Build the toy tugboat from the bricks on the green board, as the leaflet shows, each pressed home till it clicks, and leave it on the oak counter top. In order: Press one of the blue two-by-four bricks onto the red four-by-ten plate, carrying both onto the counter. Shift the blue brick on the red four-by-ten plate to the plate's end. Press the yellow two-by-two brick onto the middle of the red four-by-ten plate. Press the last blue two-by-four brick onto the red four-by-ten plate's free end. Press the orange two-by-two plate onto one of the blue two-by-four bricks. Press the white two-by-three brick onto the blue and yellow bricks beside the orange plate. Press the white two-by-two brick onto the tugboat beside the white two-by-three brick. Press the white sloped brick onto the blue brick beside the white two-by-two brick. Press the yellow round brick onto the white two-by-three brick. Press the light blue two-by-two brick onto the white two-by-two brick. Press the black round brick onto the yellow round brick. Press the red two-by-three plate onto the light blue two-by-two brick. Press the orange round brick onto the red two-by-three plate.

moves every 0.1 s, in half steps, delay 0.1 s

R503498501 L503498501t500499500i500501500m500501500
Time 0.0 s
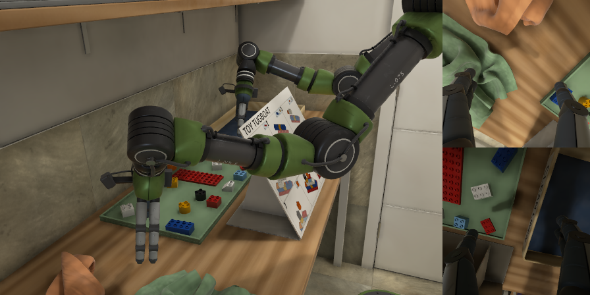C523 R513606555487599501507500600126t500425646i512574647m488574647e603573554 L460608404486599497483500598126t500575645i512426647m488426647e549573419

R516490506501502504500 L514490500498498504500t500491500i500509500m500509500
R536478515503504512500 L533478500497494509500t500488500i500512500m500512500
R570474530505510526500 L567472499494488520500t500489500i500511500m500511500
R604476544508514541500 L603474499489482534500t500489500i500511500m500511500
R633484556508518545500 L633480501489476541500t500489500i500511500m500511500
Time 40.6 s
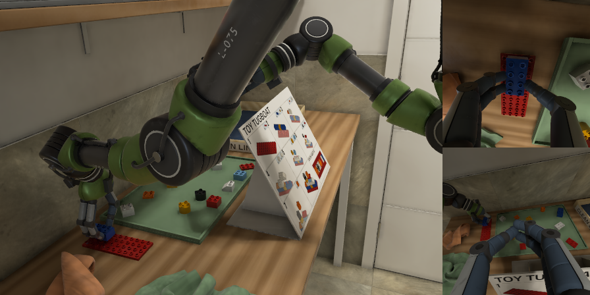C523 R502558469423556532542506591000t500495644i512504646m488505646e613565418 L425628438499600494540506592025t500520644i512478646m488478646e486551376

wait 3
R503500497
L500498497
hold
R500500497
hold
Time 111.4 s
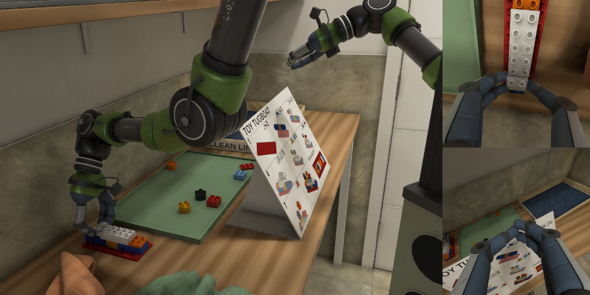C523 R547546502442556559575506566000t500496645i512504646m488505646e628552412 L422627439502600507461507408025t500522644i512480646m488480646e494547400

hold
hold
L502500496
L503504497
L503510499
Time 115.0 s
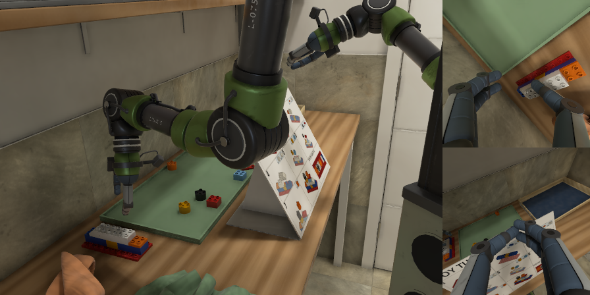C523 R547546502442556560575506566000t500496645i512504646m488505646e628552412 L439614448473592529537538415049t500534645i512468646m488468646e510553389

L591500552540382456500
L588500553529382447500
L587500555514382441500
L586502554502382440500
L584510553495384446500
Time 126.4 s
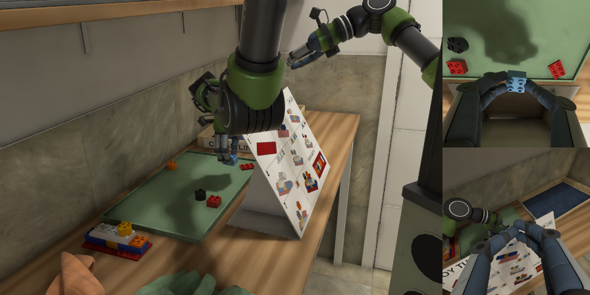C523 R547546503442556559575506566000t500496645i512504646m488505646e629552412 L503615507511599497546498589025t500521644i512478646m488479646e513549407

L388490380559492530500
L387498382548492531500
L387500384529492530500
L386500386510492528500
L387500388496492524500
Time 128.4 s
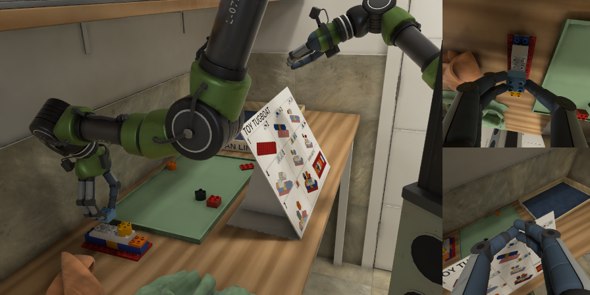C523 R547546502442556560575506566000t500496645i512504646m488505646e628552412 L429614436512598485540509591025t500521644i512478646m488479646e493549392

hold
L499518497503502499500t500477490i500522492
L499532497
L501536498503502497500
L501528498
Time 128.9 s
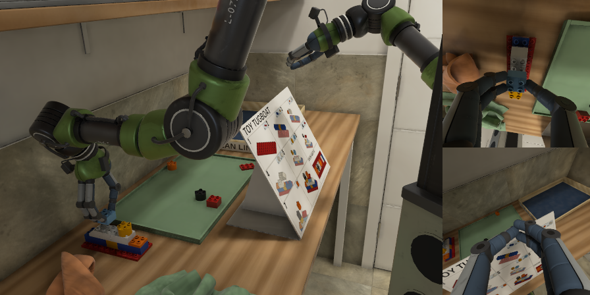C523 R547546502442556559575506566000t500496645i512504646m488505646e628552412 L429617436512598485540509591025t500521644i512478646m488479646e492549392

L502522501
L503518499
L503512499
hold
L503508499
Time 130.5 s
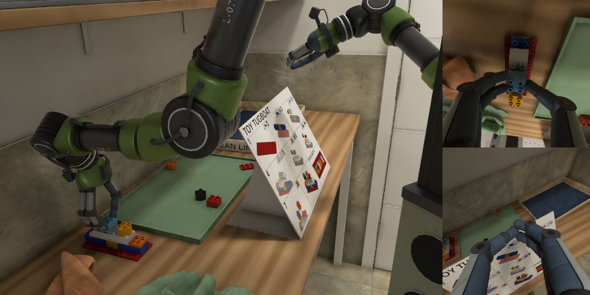C523 R547546502442556560575506566000t500496645i512504646m488505646e628552412 L429621436513598486541507591025t500521644i512478646m488479646e492548392

hold
hold
L503516499
L503526497
L503530497
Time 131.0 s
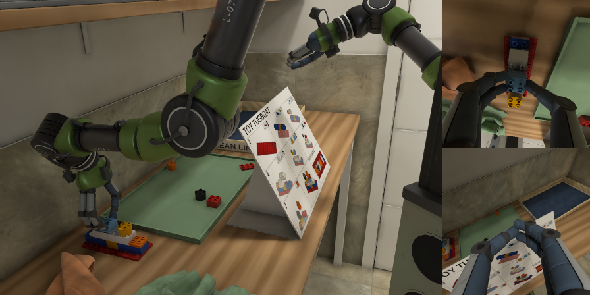C523 R547546502442556559575506566000t500496645i512504646m488505646e628552412 L429621436513598486541507591025t500521644i512478646m488479646e491548393

L503528497t500476489i500521493m500521493
hold
hold
L502516496
L501504498
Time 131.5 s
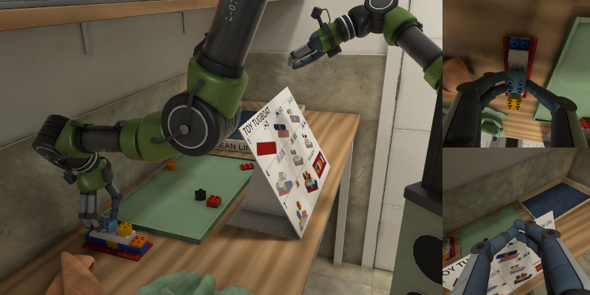C523 R548546502442556560575506566000t500496645i512504646m488505646e628552412 L429622436513598486541508591025t500520643i512478646m488478645e491548393

L501502498
hold
hold
hold
hold
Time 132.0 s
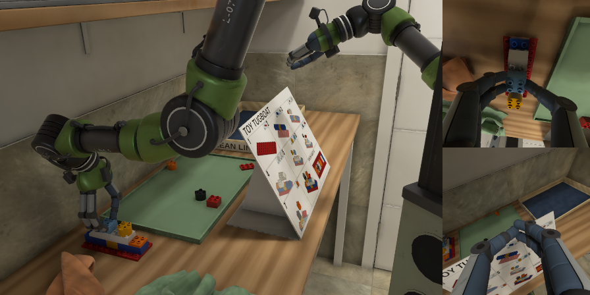C523 R547546503442556559575506566000t500496645i512504646m488505646e628553412 L429622436513598486541508591025t500520643i512478646m488478646e491548393

Lt500488496i500511497m500511497
L502500496t500499500i500501500m500501500
Lt500501500i500499500m500499500
L503496499t500502500i500497500m500497500
L504476500t500503500i500496500m500496500
L511456505503502503500t500508500i500491500m500491500
L536446528515508520500t500509501
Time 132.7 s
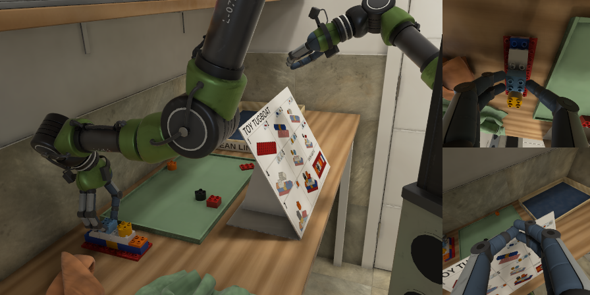C523 R547546503442556559575506566000t500496645i512504646m488505646e628552412 L429621436513598486541507591033t500524644i512474646m488475646e491548392

L569448553532514538500
L597464574551520554500t500504501i500498500
L612476585563524562500t500502501
L616486591558526553500
L614492595544526534500
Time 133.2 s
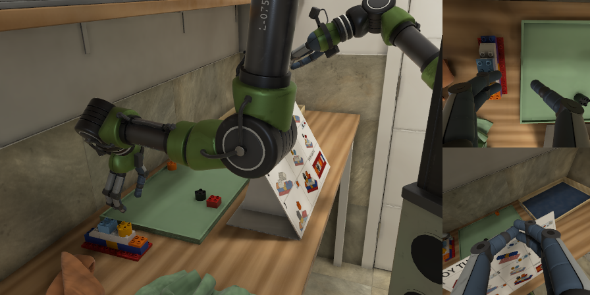C523 R547546502442556560575506566000t500496645i512504646m488505646e628552412 L440613446489599508549498587048t500533645i512468646m488468646e513554384

L610496599524526515500
L608500603507526499500
L607502607486526487500
L606506608469526480500
L604518603465524481500
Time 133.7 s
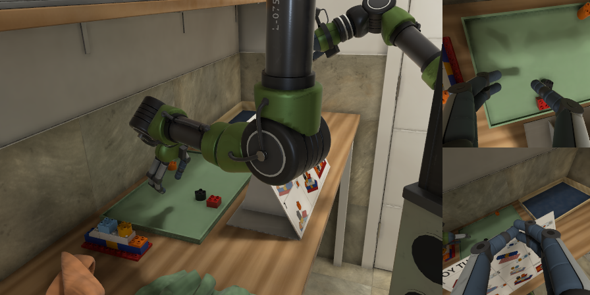C523 R547546502442556560575506566000t500496645i512504646m488505646e628552412 L464612469482595525565492575049t500533645i512468646m488468646e523554377

L595532593469522487500
L574544566479516493500
L548548540
L525536517
L511520505500502500500
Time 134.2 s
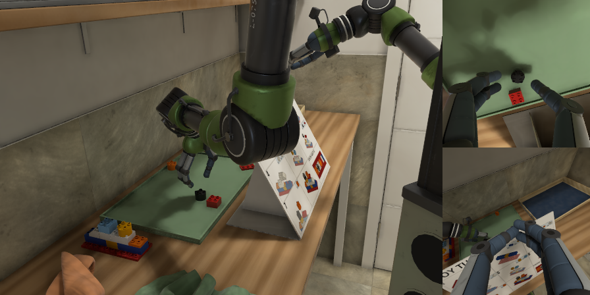C523 R547546503442556559575506566000t500496645i512504646m488505646e628552412 L480620483491599509573500568049t500533645i512468646m488468646e514553391

hold
hold
hold
L498522499487498494500t500496500i500504500m500504500
L496542498476496490500t500495500i500505500
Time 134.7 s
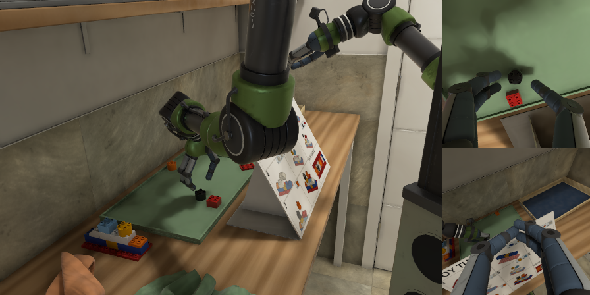C523 R547546502442556560575506566000t500496645i512504646m488505646e628552412 L481622484491599509574500567049t500533645i512468646m488468646e514553392

L498552499476496490500m500504500
L498546499483496493500t500495500i500505500m500504500
L501530498t500495500i500505500m500504500
Lt500495500m500504500
Lt500495500i500504500m500504500
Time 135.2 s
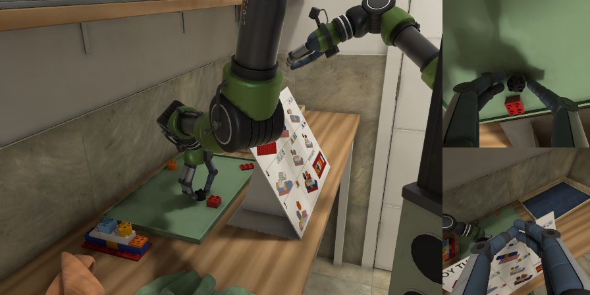C523 R547546503442556559575506566000t500496645i512504646m488505646e628552412 L480630484496600497572505569034t500526645i512475646m488474646e510551400

Lt500495500i500504500m500504500
Lt500495500i500504500m500504500
L500496500t500495500i500504500m500504500
L500472500t500501500i500501500m500499500
L498444495t500490496i500507498m500507498
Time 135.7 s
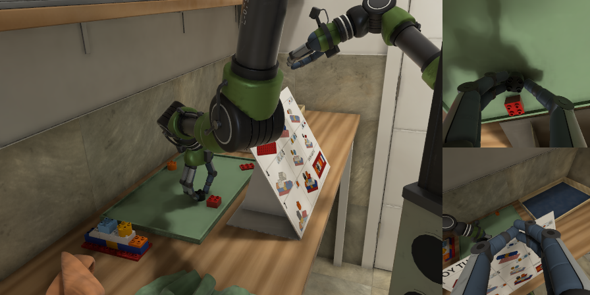C523 R547546502442556559575506566000t500496645i512504646m488505646e628552412 L480631484496600497572505569026t500521646i512479647m488477646e510551400

L483410473506496502500t500480491i500515495m500515495
L466392448514490508500t500473487i500521492m500521492
L442406412535482519500m500521492
L423432384552476531500i500521492m500522492
L412462364550472535500t500477489
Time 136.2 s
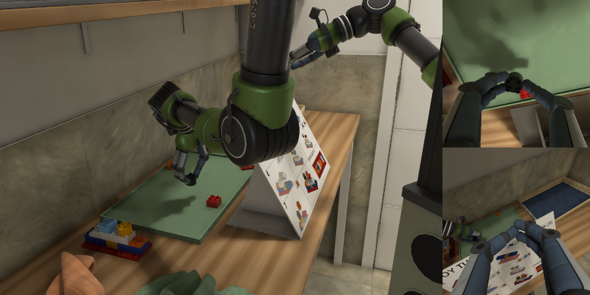C523 R547546503442556559575506566000t500496645i512504646m488505646e628552412 L474614476491599507568501573022t500518644i512480646m488478646e514553390

L404478359535470530500
L400490362507468514500
L396498366479466493500
L394504372459466474500
L396506377450466459500
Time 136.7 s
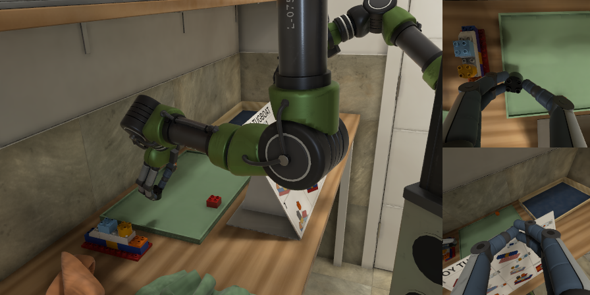C523 R547545502442556560575506566000t500496645i512504646m488505646e628552412 L455610449477596516552498586021t500518644i512480646m488478646e528554373

L412514395457472462500
L435518418472478473500
L464516447
L486508472493494495500
hold
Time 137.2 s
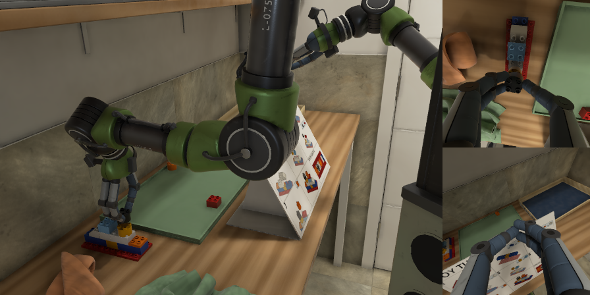C523 R547546503442556559575506566000t500496645i512504646m488505646e628552412 L440613432496600493538508592021t500518644i512480646m488478646e514554382

hold
hold
hold
L499508502500498500500
L500514504501496498500
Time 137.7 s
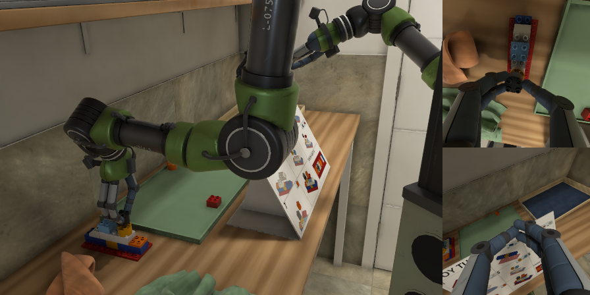C523 R547546503442556559575506566000t500496645i512504646m488505646e628552412 L440614431496600491538509592021t500518644i512480646m488478646e514554383

L500518504
L501516503
L502522501500498500500
L501528498t500478490i500521491
L502532496
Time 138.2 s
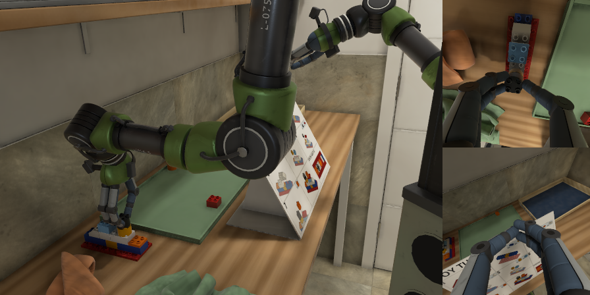C523 R547546502442556560575506566000t500496645i512504646m488505646e628552412 L440617432497600491536509593021t500517644i512480646m488478646e513554383

L502530496t500477489i500520492m500521493
L502530496
L502528496
L502516496
L502504496
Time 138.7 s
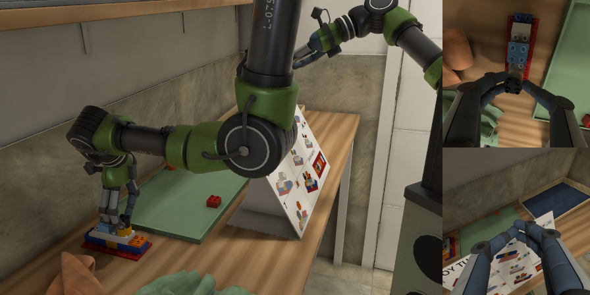C523 R548546502442556560575506566000t500496645i512504646m488505646e628552412 L440618432496600491535509593021t500516643i512480645m488477646e512553383

L502502496
hold
hold
hold
L502502496t500483493i500515495m500516495
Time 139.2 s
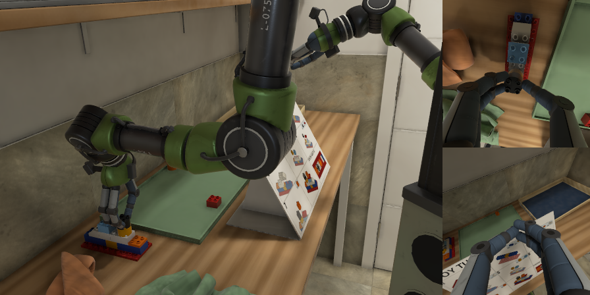C523 R547546503442556559575506566000t500496645i512504646m488505646e628553412 L440617432497600491536509593021t500517643i512480646m488477646e513554383

Lt500494498i500505499m500506499
L502500496t500501500i500499500m500499500
L501496498t500502500i500498500m500498500
L503480499t500503500i500497500m500497500
L503458497502502501500t500503500i500496500m500496500
L503424497504508506500t500509501i500493500m500494500
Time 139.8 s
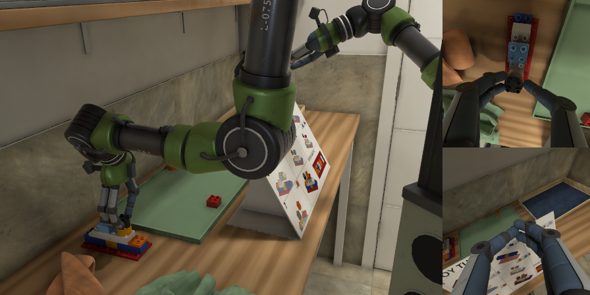C523 R547546503442556559575506566000t500496645i512504646m488505646e628553412 L440616432497600491536509593028t500520643i512477646m488474646e513554383

L504404495508516517500m500496500
L506414496514534532500t500507501m500498500
L509442495520548545500t500504501
L509472495519550547500
L506488496515542541500
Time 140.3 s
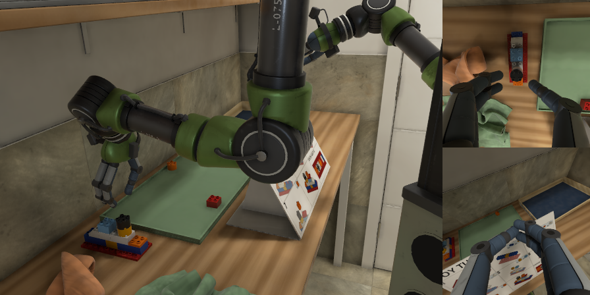C523 R547546502442556560575506566000t500496645i512504646m488505646e628552412 L440601432479598502551509585042t500530645i512470646m488470646e519554380

L503494497509528525500
hold
L500500500502506505500
hold
hold
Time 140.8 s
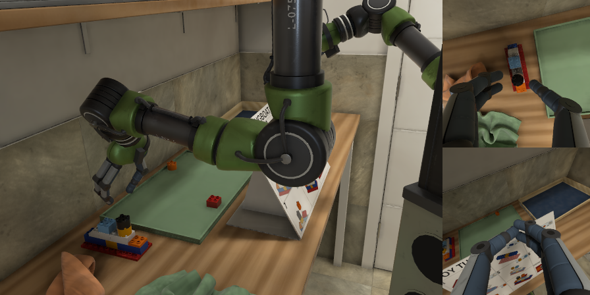C523 R547546503442556559575506566000t500496645i512504646m488505646e628552412 L440600432466593511562513577043t500530645i512470646m488470646e527554377

hold
L503498497t500503501i500498501m500498501
Lt500514503i500487503m500488503
Lt500529504i500474504m500472504
Lt500537500i500462500m500467500
Lt500529498i500471498m500468497
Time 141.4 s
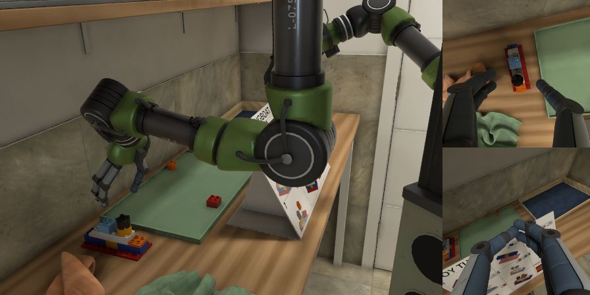C523 R547546503442556559575506566000t500496645i512504646m488505646e628552412 L440600432466593512562513577067t500543648i512459649m488458650e527554376

Lt500519496i500480496
hold
Li500495499m500496499
hold
B501500496
B503500486
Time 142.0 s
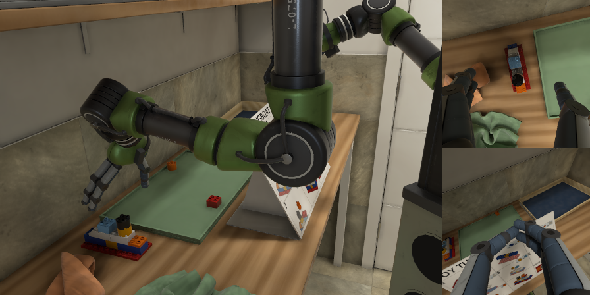C523 R547546503442556559575506566000t500496645i512504646m488505646e628552412 L440600432466593512562513577126t500574645i512426647m488426647e527554376

B506500470
B508500455
B511500442
B513500433
B514500427
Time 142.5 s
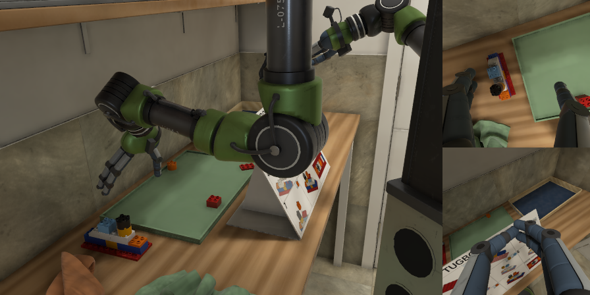C523 R560546508450556566582506557000t500496645i512504646m488505646e630552409 L445600451467593516571513569126t500575645i512426647m488426647e525554386

B514500426
B514500428
B513500435
B510500445
B507500458
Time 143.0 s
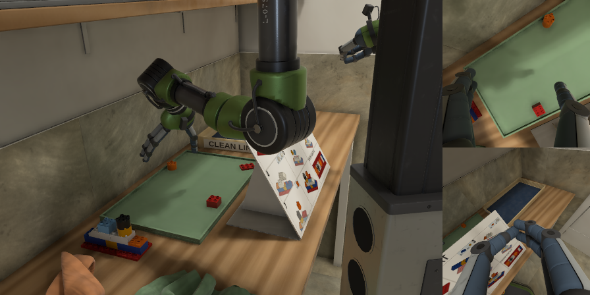C523 R589546516468556576594506534000t500496645i512504646m488505646e632552402 L464600490472593523586513549126t500575645i512426647m488426647e524554406

B505500473
hold
hold
hold
hold
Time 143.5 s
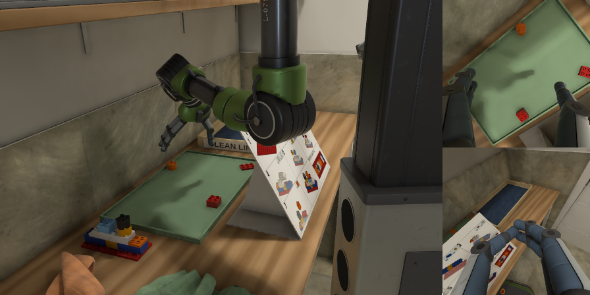C523 R600546517475556579596506526000t500496645i512504646m488505646e632552399 L473600501474593525590513541126t500575645i512426647m488426647e525554413

hold
hold
hold
hold
hold
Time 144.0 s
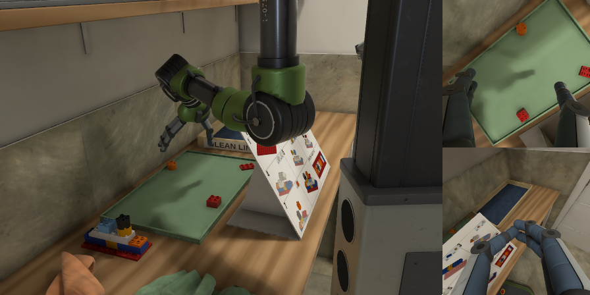C523 R599546517475556579596506526000t500496645i512504646m488505646e632552399 L472600501474593526590513541126t500575645i512426647m488426647e525554413

L504496500500502502500i500501500m500501500
L521490511494514508500t500490500i500509500m500509500
L544480526489530517500t500488500i500512500m500512500
L567472542481546525500t500488500i500511500m500511500
L583468557478556529500t500489499i500510499m500510499
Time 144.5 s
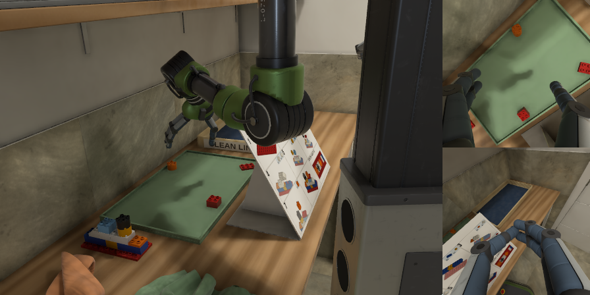C523 R599546517475556579596506526000t500496645i512504646m488505646e632552399 L476599503472593525593519532112t500565646i512436647m488436647e525554413

L594472567474560532500t500489500i500510500m500511500
L596478573474560530500t500488500i500511500m500511500
L597490577472556528500t500488499i500511500m500512500
L593502579471550524500t500488495i500511498m500511497
L589518581471544520500t500488490i500511493m500511492
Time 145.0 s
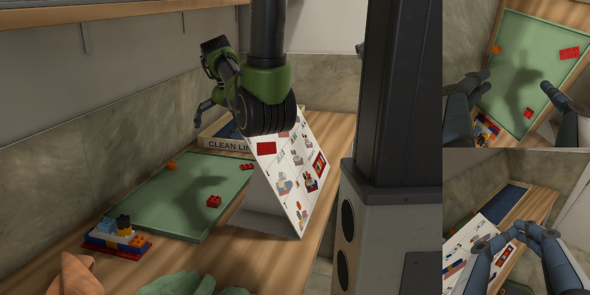C523 R599546517475556579596506526000t500496645i512504646m488505646e632552399 L494595517462590521591541489079t500548645i512451647m488452647e520554423

L583532579473540514500t500487485i500512487m500512486
L574550576474536505500t500490489i500512486m500512487
L564566570474534499500t500497500i500502500m500502500
L553582559471536490500t500491497i500506499m500506499
L543594546471542482500t500500499i500500499m500499500
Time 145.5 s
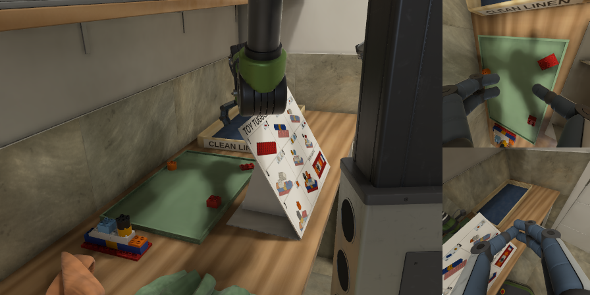C523 R599546517475556579596506526000t500496645i512504646m488505646e632552399 L509604533460590515580542458050t500533633i512466636m488466636e520550444

L529600524468552472500t500493495i500507495m500506495
L518600505468564464500t500502498i500501495m500501496
L509586481470572462500
L504570468474576459500t500503500
L502550460480572465500
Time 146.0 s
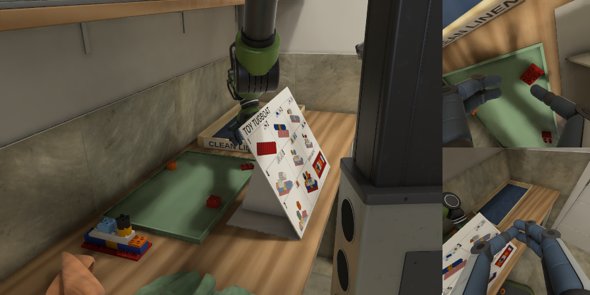C523 R599546517475556579596506526000t500496645i512504646m488505646e632552399 L515622537480598506565518426042t500530629i512471631m488471631e519543462

L500532464486560471500m500499500
L501516474493540480500
hold
hold
hold
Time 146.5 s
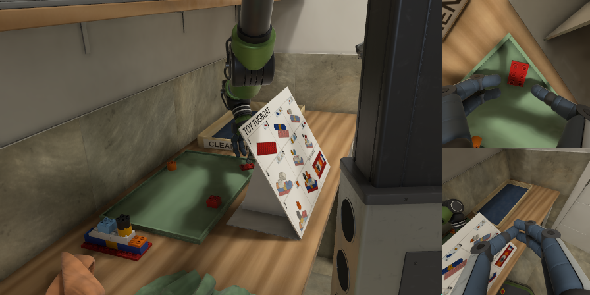C523 R599546517475556579596506526000t500496645i512504646m488505646e632552399 L515629531500600500534500406044t500531629i512470630m488470631e517540467

hold
hold
L500512498500512500500t500495500i500505500m500505500
L500524498500522500500
L502532498500524500500t500495500i500505500m500505500
L502530498t500495500i500505500m500505500
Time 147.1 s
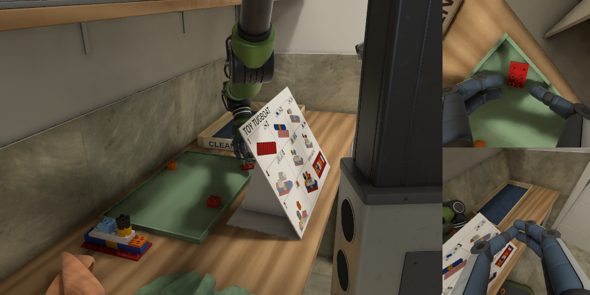C523 R599546517475556579596506526000t500496645i512504646m488505646e632552399 L515630531500600500530500404038t500528629i512473630m488473631e517539469

L502520500500508500500t500495500i500505500m500505500
Lt500495500i500505500m500505500
Lt500495500i500505500m500505500
Lt500495500i500505500m500505500
Lt500495500i500505500m500505500
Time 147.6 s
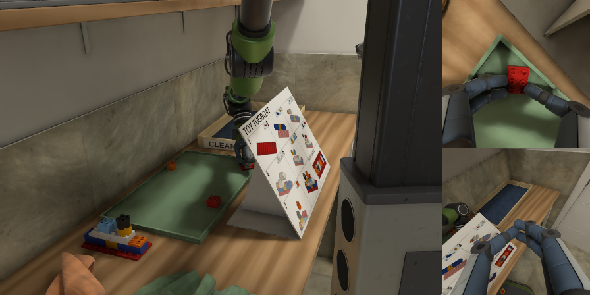C523 R599546517475556579596506526000t500496645i512504646m488505646e632552399 L515635531500600500522500403022t500520629i512480630m488480631e517536473

Lt500495500i500505500m500505500
Lt500500501i500505500m500501500
L500498498t500496497i500502498m500503498
L500492496t500496497i500502498
L496484496500498500500t500494497i500504498m500504498
